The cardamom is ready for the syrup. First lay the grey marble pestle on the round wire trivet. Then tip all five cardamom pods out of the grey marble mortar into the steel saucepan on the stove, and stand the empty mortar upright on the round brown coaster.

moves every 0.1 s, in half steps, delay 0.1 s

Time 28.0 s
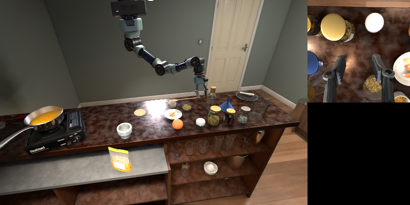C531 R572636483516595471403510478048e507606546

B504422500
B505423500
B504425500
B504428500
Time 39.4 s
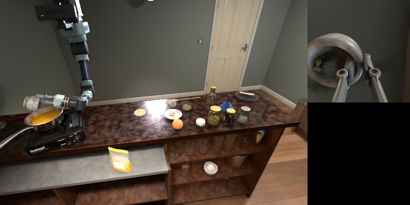C531 R318611450413459473539409512015e350645538

R511486504491500524500
R509484503493500521500
R507484503495500517500
R506486501496500515500
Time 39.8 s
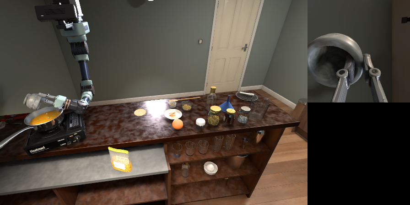C531 R320609450419447475551415516015e350645539

R504488501498500510500
hold
hold
hold
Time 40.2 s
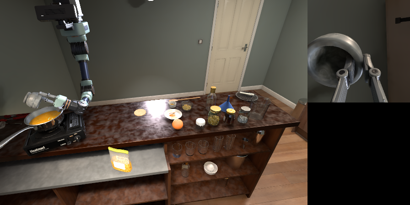C531 R321607451422442476556419517015e349645539

hold
hold
hold
hold
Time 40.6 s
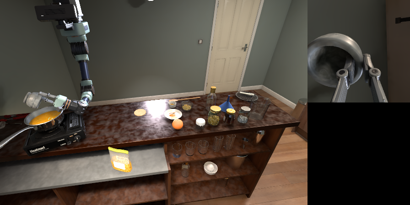C531 R321607451422442476556419517015e349645539

hold
hold
R520498501502498500500
R545500503505496495500
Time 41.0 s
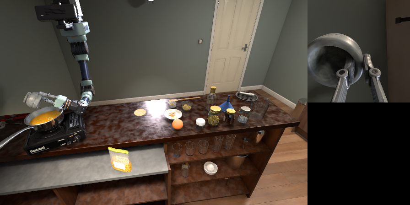C531 R321607451422442476555419517015e349645539

R572502507509492491500
R584502509512490488500
R599504513518488485500
R605508514522486485500
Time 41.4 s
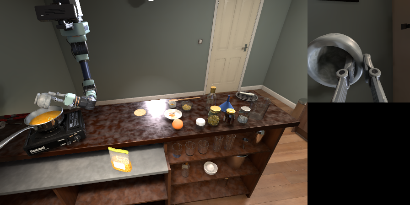C531 R337609453418453466545412512015e354646542

R608514518524482486500
R606518518526482486500
R604522519528482488500
R598522519528482488500
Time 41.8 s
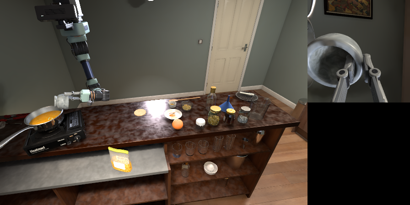C531 R360613457418473449532405499015e362646546

R592524520529482490500
R588526519529482490500
R584530520531482491500
R582532520533482491500
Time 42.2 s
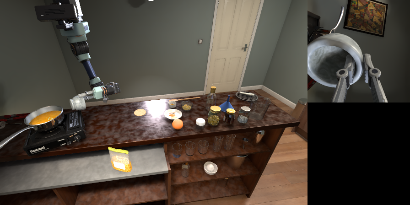C531 R379619461424495435523404481015e369645548

R578530518531482491500
R580532518531482491500
R576534521533482493500
R574532521533482493500
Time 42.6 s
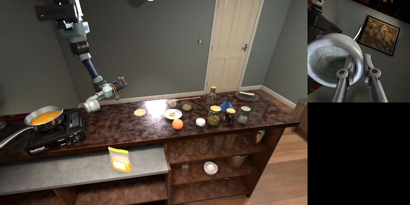C531 R395626466433517428519410462015e376643550

R572534521534480495500
R570532522534482495500
R568532522534482495500
R570530522534480495500
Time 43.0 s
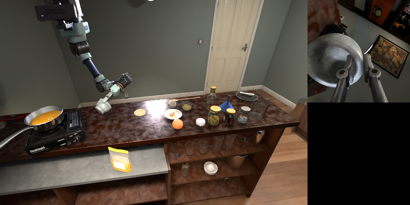C531 R408633470443536426520419445015e382640550

R566532524534480497500
R564528525532480497500
R564528525534480497500
R562526525534480497500
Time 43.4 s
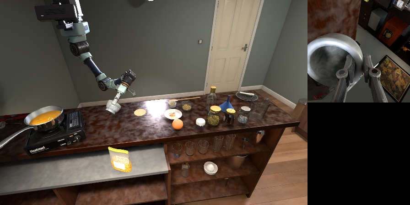C531 R424640476457558431526435428015e387636550

R561524527534480499500
R561524527534480499500
R559522525534480499500
R555522526534478497500
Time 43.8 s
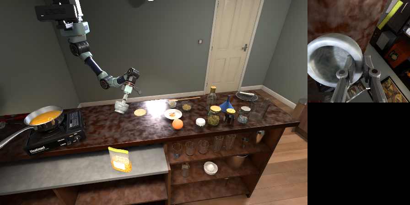C531 R437647481467575443535453419015e393632548

R553520526534478497500
R553518528534478499500
R551514527534480499500
R549514529536478499500
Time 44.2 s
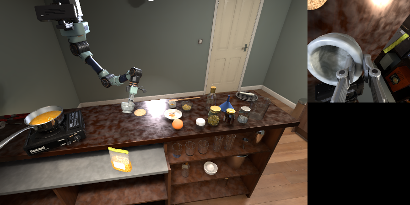C531 R448651487477588458547472416015e397627546

R545514528534478497500
R545514530534478497500
R543512530534480495500
R539508528532482495500
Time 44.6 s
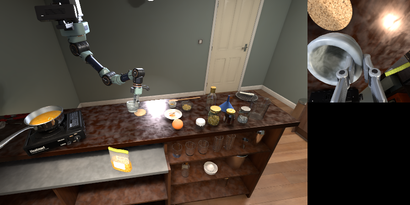C531 R457655494485596477559490420015e401621543

R532506525530484495500
R530506524528484496500
R525504520524486496500
R521504521522488497500
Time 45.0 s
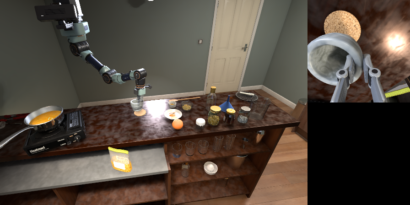C531 R464658499491599494568502427015e404616540

R517500518518492497500
R514498514516494498500
R509496507510496498500
hold
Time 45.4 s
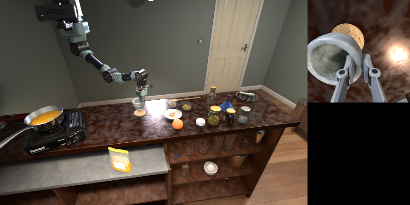C531 R468659503494600505573508432015e406612538

hold
R500512500
R500528500503500504500
R500536500
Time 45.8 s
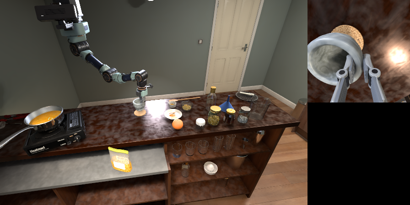C531 R468661503494600505573508432015e406612538

R502530500
R500522500
R500516500
hold
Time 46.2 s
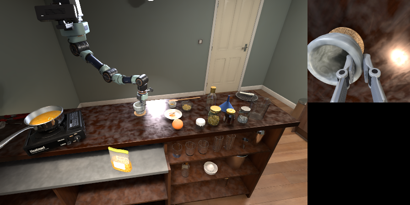C531 R468668503493600506573509432015e406612538

hold
hold
R500502500500500500525
hold
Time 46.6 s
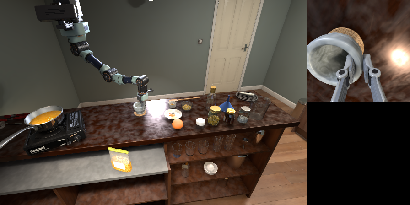C531 R468669503493600506573509432015e406612538

hold
hold
hold
hold
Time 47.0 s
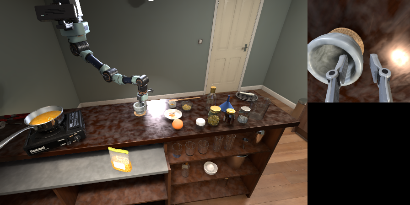C531 R468669503493600506573509432040e406612538

R500492500
R500476500
R500456500500500500540
R500438500500500500540
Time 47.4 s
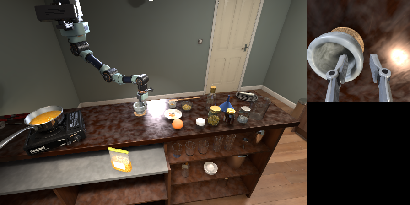C531 R468666503493600506573509432040e406612538

R504426497500500498540
R509420495497500494540
R515424492494500489538
R521430489491500483500
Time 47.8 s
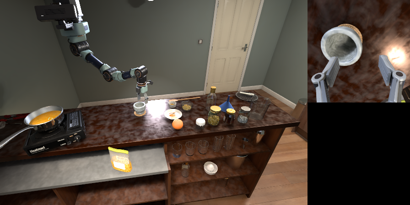C531 R469650502496600504573505432078e407610537

R522442486489500483500
R521452489492500485500
R513466492494500489500
R505482495
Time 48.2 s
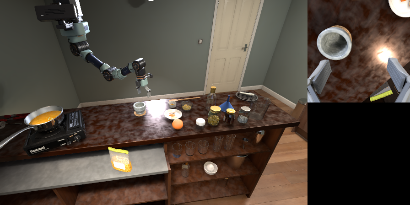C531 R473639500508600498573493432096e408609537

hold
hold
hold
hold
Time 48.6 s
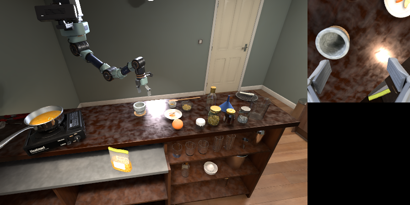C531 R474637499509600497573491432096e408609537

hold
hold
hold
hold
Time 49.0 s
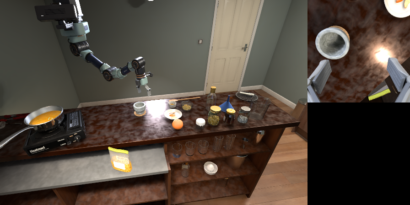C531 R474637499509600497573491432096e408609537

hold
hold
hold
hold
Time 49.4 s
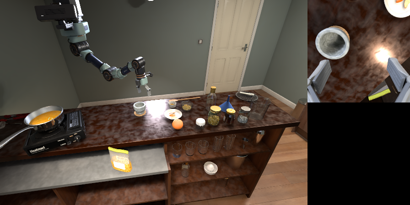C531 R474637499509600497573491432096e408609537

hold
hold
hold
hold
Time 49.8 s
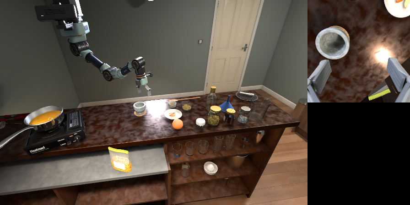C531 R474637499509600497573491432096e408609537

done
